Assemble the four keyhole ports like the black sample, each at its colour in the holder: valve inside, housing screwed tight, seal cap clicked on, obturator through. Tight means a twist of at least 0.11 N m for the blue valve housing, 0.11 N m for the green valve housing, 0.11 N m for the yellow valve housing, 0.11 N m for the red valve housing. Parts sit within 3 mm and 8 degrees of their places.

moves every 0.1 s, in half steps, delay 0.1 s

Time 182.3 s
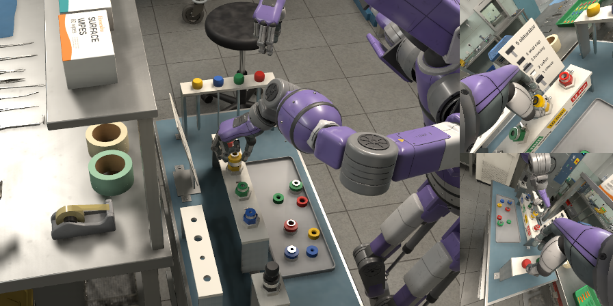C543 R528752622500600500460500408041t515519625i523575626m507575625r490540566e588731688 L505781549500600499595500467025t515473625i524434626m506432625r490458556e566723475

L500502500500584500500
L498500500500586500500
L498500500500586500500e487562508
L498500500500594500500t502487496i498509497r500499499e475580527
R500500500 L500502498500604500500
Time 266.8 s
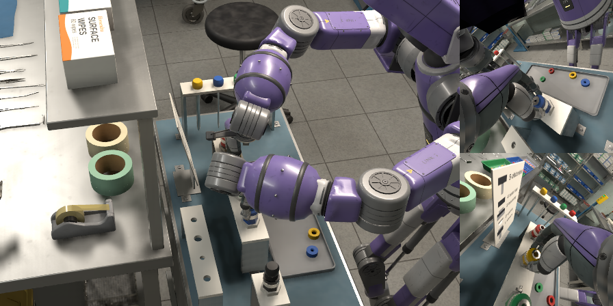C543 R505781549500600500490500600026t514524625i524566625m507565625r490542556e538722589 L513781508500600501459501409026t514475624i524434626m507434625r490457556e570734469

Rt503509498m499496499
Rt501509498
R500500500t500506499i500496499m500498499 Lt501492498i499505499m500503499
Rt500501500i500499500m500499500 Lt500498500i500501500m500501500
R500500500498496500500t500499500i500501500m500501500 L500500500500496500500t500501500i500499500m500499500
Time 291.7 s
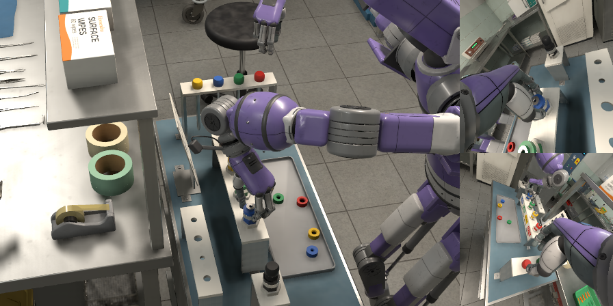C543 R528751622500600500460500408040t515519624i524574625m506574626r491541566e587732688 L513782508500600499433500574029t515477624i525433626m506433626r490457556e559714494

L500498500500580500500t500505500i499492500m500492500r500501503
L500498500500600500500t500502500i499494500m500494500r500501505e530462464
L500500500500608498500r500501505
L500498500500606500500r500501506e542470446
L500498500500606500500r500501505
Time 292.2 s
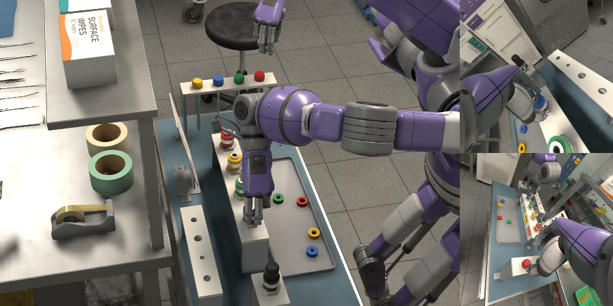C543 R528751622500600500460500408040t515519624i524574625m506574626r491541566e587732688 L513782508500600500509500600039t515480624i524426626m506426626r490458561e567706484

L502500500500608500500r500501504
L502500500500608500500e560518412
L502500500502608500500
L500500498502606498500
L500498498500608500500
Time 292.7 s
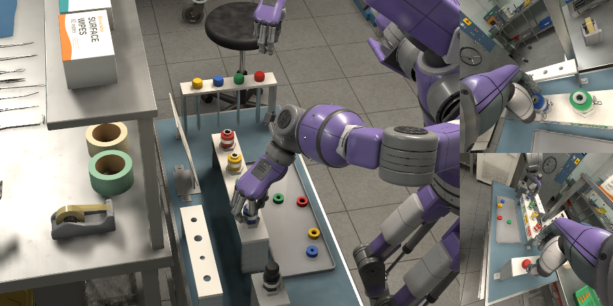C543 R528751622500600500460500408040t515519624i524574625m506574626r491541566e587732688 L513782508500600500588500547039t515480624i524426626m506426626r490459566e583709463

L500500498500600500500e557544441
L500500498502590500500
L498500498502586500500
L498500498502578500500
Re500500500 L498500498502576500500e502544488
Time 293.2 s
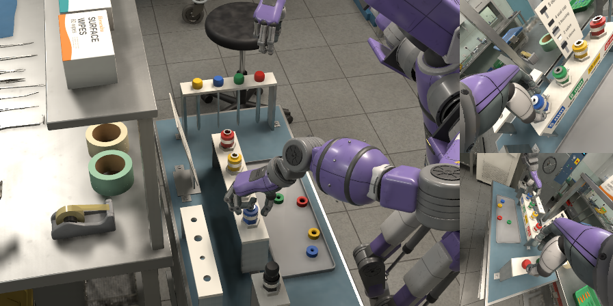C543 R528751622500600500460500408040t515519624i524574625m506574626r491541566e587732688 L513782508500600499593500463039t515480624i524426626m506426626r490459566e593718453

L498500498500580500500e489566491
L498500498500586500500e472582501
L500500498500592500500
L500500500500602500500
L500498502500606500500
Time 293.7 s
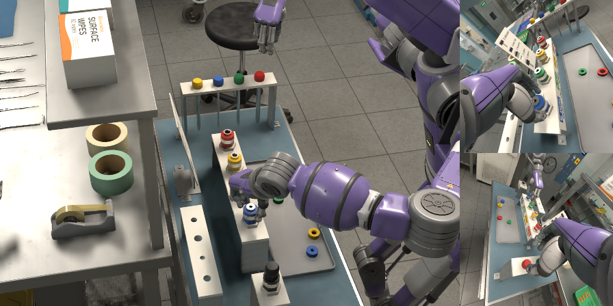C543 R528751622500600500460500408040t515519624i524574625m506574626r490541566e587732688 L513782507500600500541500409039t515480624i524426626m506426626r490459566e585733455

L500500502500610500500
L498500500500602500500e424504572
L498500502500588500500
L500498502498564500500e454486554
L500500500496532500500
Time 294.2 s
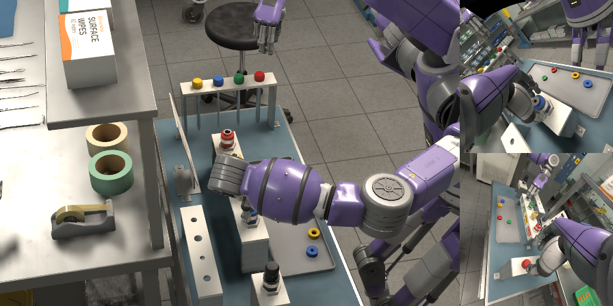C543 R528751622500600500460500408040t515519624i524574625m506574626r491541566e587732688 L513781508500600502455501411039t515480624i524426626m506426626r490459566e568735471

hold
hold
hold
L500500500t500495500i500506500m501505500
Li500507500m501506500
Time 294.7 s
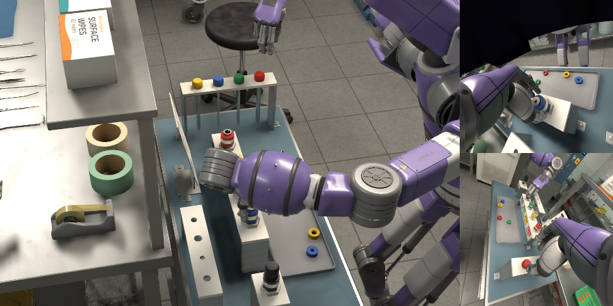C543 R528751622500600500460500408040t515519624i524574625m506574626r491541566e587732688 L513781508500600500448500415038t515479624i524427626m506427626r490459566e567734472

Lt500495500i500507500m500506500
Lt500501500i500507500m500506500
Li500507500m500506500
Lt500499499i500503499m500501499
Lt501492499i499502499m500501499
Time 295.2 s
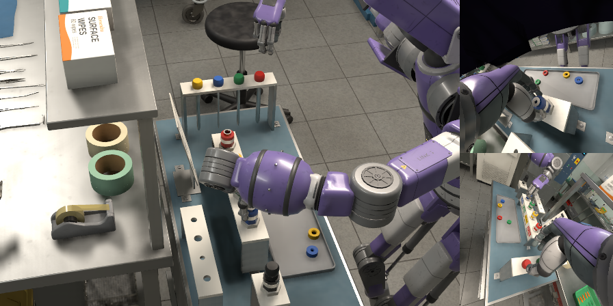C543 R528751622500600500460500408040t515519624i524574625m506574626r490541566e587732688 L513781508500600500448500415029t515479625i524436626m507435626r490459566e567734472

Lt501486497i499503498m500502498r500500497
L500500500500490500500t501485497i499505498m500504498
L500500500500466500500t501487497i499506498m500505498r500500497
L500500500500438500500i499507498m499506498r500500497
L500500498500412500500e564494434
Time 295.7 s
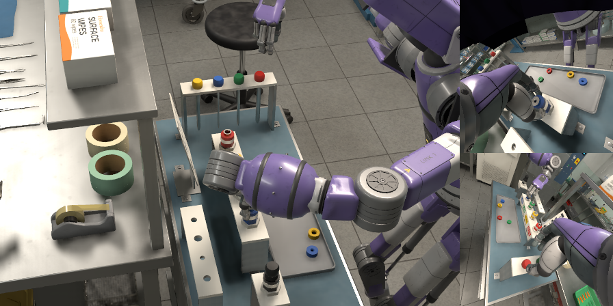C543 R528751622500600500460500408040t515519624i524574625m506574626r491541566e587732688 L513781508500600499469499405026t515475624i524435625m507434625r490459562e571734467

L500500500500396500500r500500497
L500500500502392502500
L500500500502392502500r500499497e572478449
L502498500502404502500e556462467
L502498500502412500500
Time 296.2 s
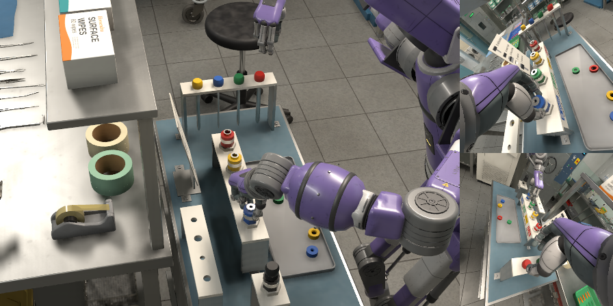C543 R528751622500600500460500408040t515519624i524574625m506574626r491541566e587732688 L513781507500600499559499419026t515475624i524435625m506434625r490459558e590729452

L500500500500416500500r500499498
L500500500500418500500
L502500500500418500500
Re500498500 L502500500500410500500e483498510
L500500500498402500500
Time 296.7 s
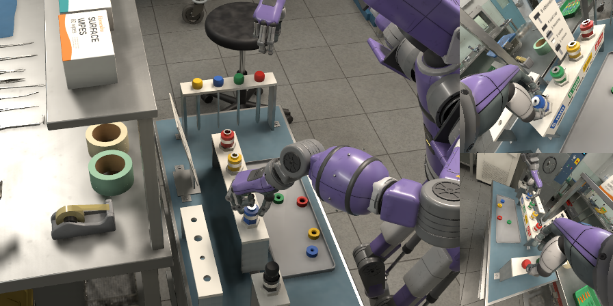C543 R528751622500600500460500408040t515519624i524574625m506574626r491541566e587732688 L513781508500600500599500483026t514475624i524435625m506434625r490458556e592723452

L498502500498396500500
L500500500500392500500
L500500500500390498500e425482564
L500500500498390498500e425476574
L500500502498388498500e425484582
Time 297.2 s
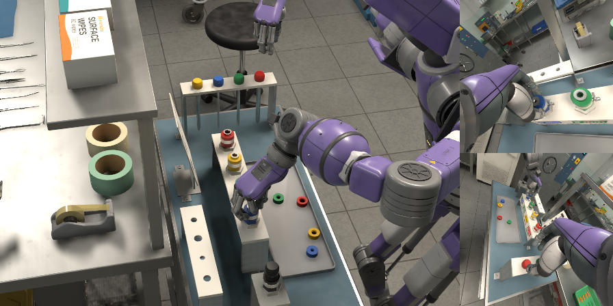C543 R528751622500600500460500408040t515519624i524574625m506574626r491541566e587732688 L513781507499600501569500572026t514475624i524435625m506434625r490458556e575720465

L502500502498390498500e436478585
L502500502498390496500e445460593
L502500502498390496500e455460592
L502498502498390498500e462470587
L500498502500392498500e466498571
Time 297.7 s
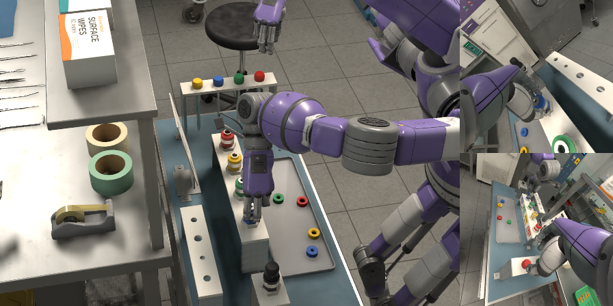C543 R528751622500600500460500408040t515519624i524574625m506574626r491541566e587732688 L513781507500600500476500597026t514475624i524435625m506434625r490458556e562712487

L500500502500406500500e474506554
L500500502500426500500
L500498502500456500500e490510517
L500500502500484500500
hold
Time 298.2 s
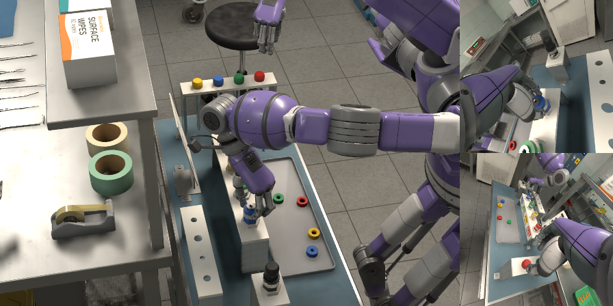C543 R528751622500600500460500408040t515519624i524574625m506574626r491541566e587732688 L513781508500600500427500569026t514475624i524435625m506434625r490458556e559714495

Lt503489498i499507498r500499500
Lt502490499i499506499m500505499
Lt501496499i499503499m500502499
L500500500500502500500t499500500i500499500m500499500r500501500
L500500500500504500500t499501500i500499500m500499500
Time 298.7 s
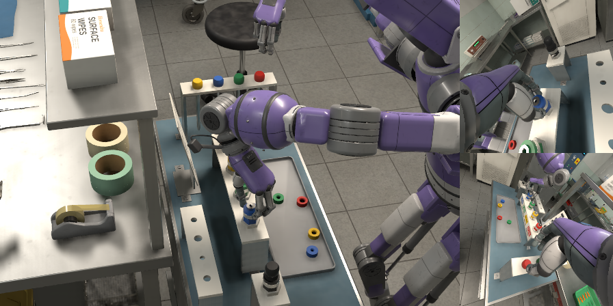C543 R528751622500600500460500408040t515519624i524574625m506574626r491541566e587732688 L513781508500600500428500569027t515476624i524434625m506433625r490457556e559714495

L500500500500510500500t500502500i500498500m500498500
L500500500500528500500t500502500i500498500m500498500
L500500500500550500500t500505500i500495500m500495500e511478489
L500500500500576500500t500503500i500494500m500495500r500501505
L500500500500596500500r500502506e528464466
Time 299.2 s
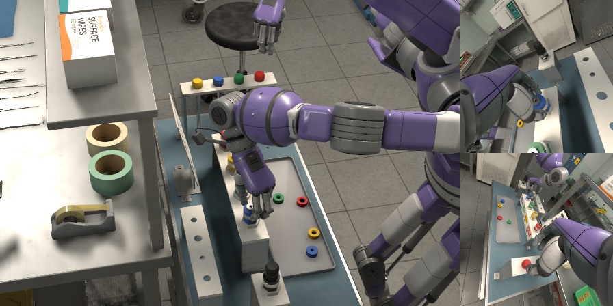C543 R528751622500600500460500408040t515519624i524574625m506574626r491541566e587731688 L513781508500600499457500590037t515480624i524428626m506428625r490458557e561710493

L500500500500606500500r500502506
L500498500500606500500r500501505e544466446
L500500500500606500500r500500504
L502502500500606498500m501500500e552502419
L502500500502606498500
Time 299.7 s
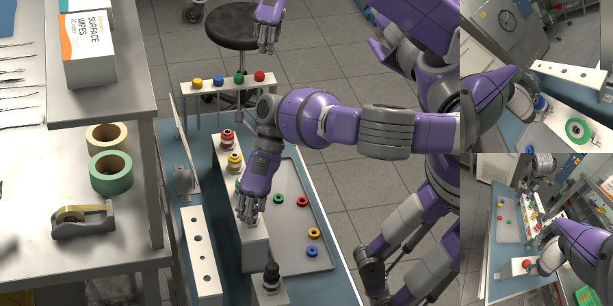C543 R528751622500600500460500408040t515519624i524574625m506574626r490541566e587732688 L513781508500600499552501586039t515481624i524426626m506427625r490460565e572704477

L500500500502608500500r500500501
L500500500500606500500
L500500500500606500500e569544421
L500500498502602500500
L500502496502592500500
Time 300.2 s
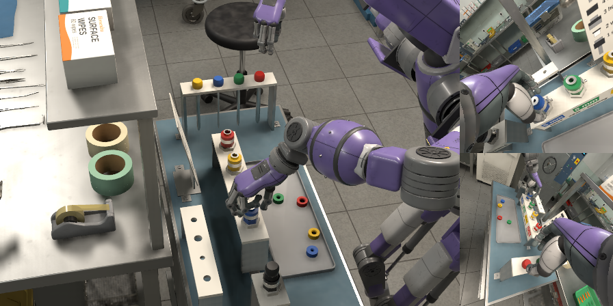C543 R528751622500600500460500408040t515519624i524574625m506574626r491541566e587732688 L513781508500600499600500505039t515481624i524426626m507427625r490460566e589713457

L500500498502586500500
L498500498502580500500
L496500499502578500500e504540483
L498500498500582500500e489568491
L500500498500586500500e479578497
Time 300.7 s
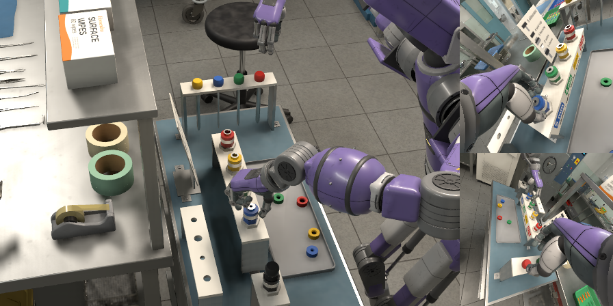C543 R528751622500600500460500408040t515519624i524574625m506574626r491541566e587732688 L513781508500600499577499436039t515481624i524426626m507427625r490460566e592724452

L500502498500592500500e463568513
L500502500500598500500
L500500502500606500500
L498500502500608500500
L498500502500606500500e422504572
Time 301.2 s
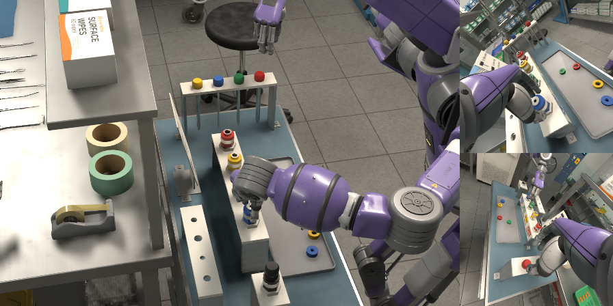C543 R528751622500600500460500408040t515519624i524574625m506574626r491541566e587732688 L513781507500600500497500400039t515481624i524426626m507427625r490460566e578735461

L500500502500592500500
L500500500498568500500e451486557
L500500500498538500500
hold
hold
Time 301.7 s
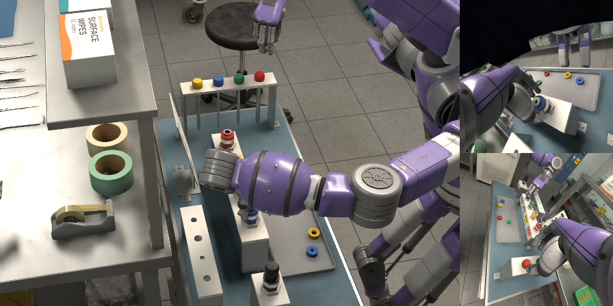C543 R528751622500600500460500408040t515519624i524574625m506574626r491541566e587732688 L513781508500600501448501415039t515481624i524426626m507427625r490460566e567734472

L500500498498500500500
Lt500497500i500504500m500504500
Lt500495500i500506500m500505500
Lm500505500
Lt500496500i500506500m500505500
Lt500501500i500506500m500505500
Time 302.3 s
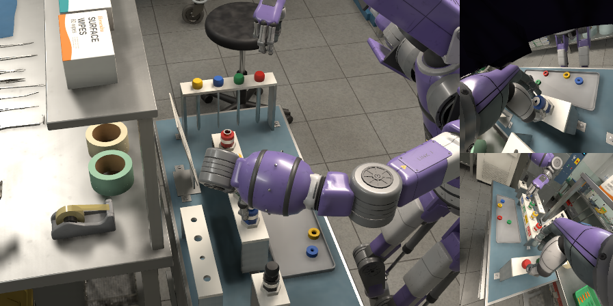C543 R528751622500600500460500408040t515519624i524574625m506574626r491541566e587732688 L513781508500600500448500415030t515477624i524431626m507432625r490460566e567734472

Li500506500m500505500
Lt501497499i499502499m500501499
Lt501490499i499502499m499501499r500500499
Lt501485497i499503498m499502498r500500497
Li499505498m500504498
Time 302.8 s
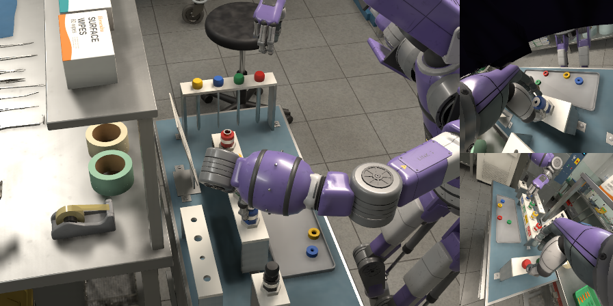C543 R528751622500600500460500408040t515519624i524574625m506574626r491541566e587732688 L513781508500600500448500415027t515476624i524434626m506434625r490460566e567734472

L500500500500494500500i499507498m500506498r500500497
L500500500500470500500r500500497
L500500500500444500500
L500500500500416500500r500500497e561496436
L500500500500398500500
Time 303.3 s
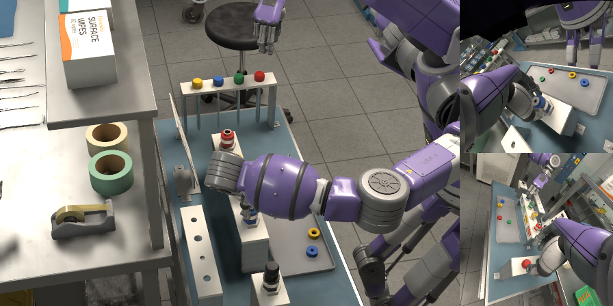C543 R528751622500600500460500408040t515519624i524574625m506574626r491541566e587732688 L513781508500600500474500403026t515475624i524434625m506435625r490460561e575734463

L500500500500394502500r500499497
L500500500500392502500e578480444
L500498500502400502500e558464465
L502500500502406500500i499506499r500499498
L502500500502414500500e527462491
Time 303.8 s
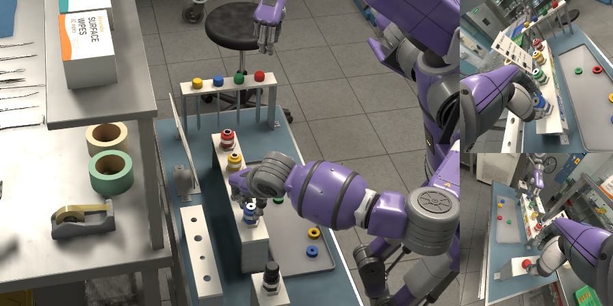C543 R528751622500600500460500408040t515519624i524574625m506574626r491541566e587732688 L513781507500600499563499423026t514475624i524434625m506434625r490459558e592727451

L500500500500418500500
L502500500500416500500r500499499
Re500498500 L502500500500412500500e485504508
L500502500498404500500
L498502500498398500500
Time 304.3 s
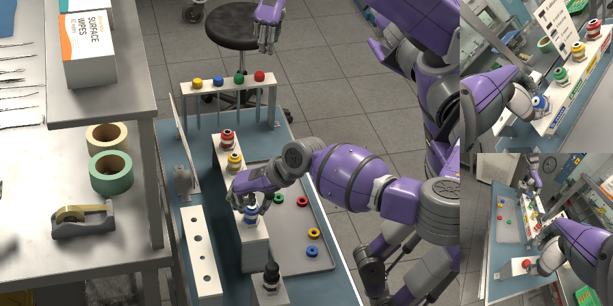C543 R528751622500600500460500408040t515519624i524574625m506574626r491541566e587732688 L513781508500600500599500490026t514475624i524434626m506434625r490457556e590724453

L500500500500392498500
L500500500500390498500e425480564
L500502500498390498500e423474576
L500500500496386499500
L502502502498388498500e435484581
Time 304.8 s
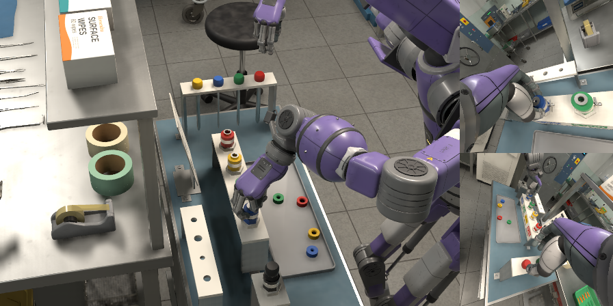C543 R528752622500600500460500408040t515519624i524574625m506574626r491541566e587732688 L513781507499600501564500577026t514475624i524434626m506434625r490457555e572720469

L502500504498390498500e445462591
L502500502498388496500e454454596
L502500502500388496500e461466590
L500500502500388498500e467492575
L500500502498404500500e476506553
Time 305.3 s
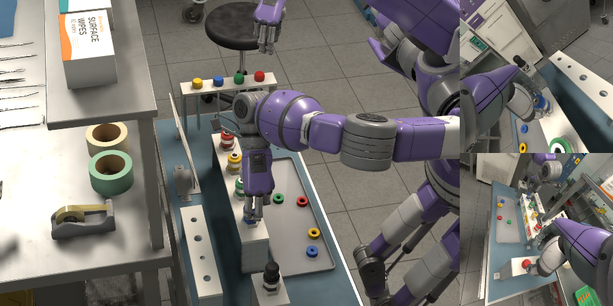C543 R528751622500600500460500408040t515519624i524574625m506574626r491541566e587732688 L513781507500600500469500595026t515475624i524434626m506434625r490457555e561712490

L500500502498420500500e479510543
L500498502500450500500
hold
L500500500500496500500
hold
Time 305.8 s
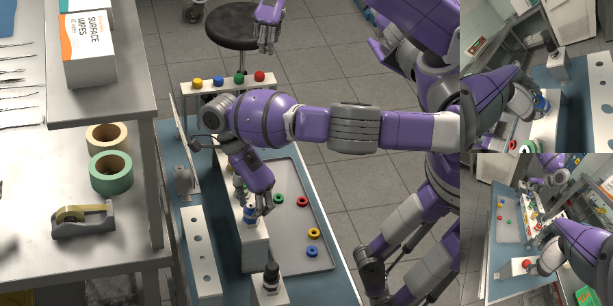C543 R528751622500600500460500408040t515519624i524574625m506574626r491541566e587732688 L513780507500600499427500569026t515475624i524434626m506434625r490457555e559714496

hold
L500502502
L500504500
hold
L500502500502506500500
L500502500502528500500
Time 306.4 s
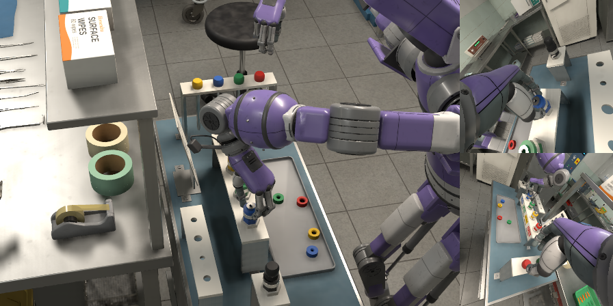C543 R528751622500600500460500408040t515519624i524574625m506574626r491541566e587732688 L513781507500600499427501569026t515475624i524434626m506434625r490457555e559714496

L500504500500554500500
L500504500500582500500
L500502500500602500500e530460466
L500502500500610500500
L500502500500612500500
